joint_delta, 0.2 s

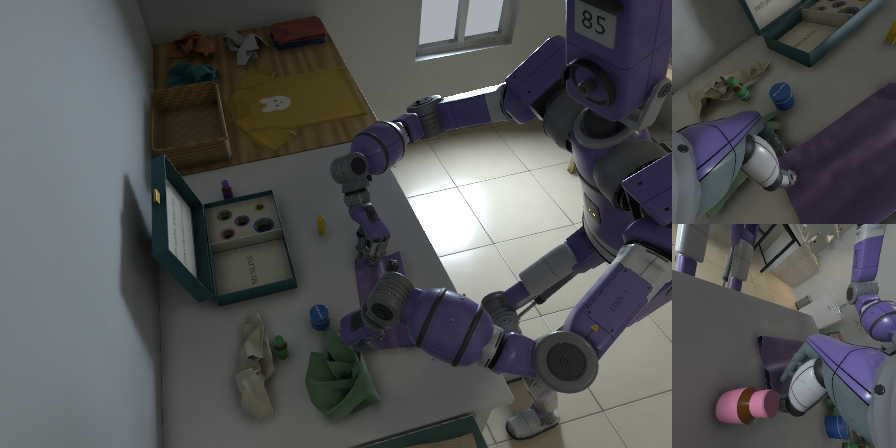R joints 77 45 -52 90 99 -74 -100, 511 -135 21, 32 20 -93, -53 85 0, 10, tips 15 29 124, 15 65 125, 7 43 73, -10 40 66. L joints 90 29 -62 82 61 -77 32, 569 79 22, -37 -6 -93, -90 29 33, 11, tips 15 -29 125, 15 -65 125, 7 -44 74, -10 -40 66. Torso joints 370. Base. Camera 745 625 971, -14 -68 -72, -97 26 -5

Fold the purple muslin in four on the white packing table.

R503502501504501497505499t500500500i500500500m500500501r500500500 L503500502501502496500501t500500500i500500500m500500500r500501501 B500500500
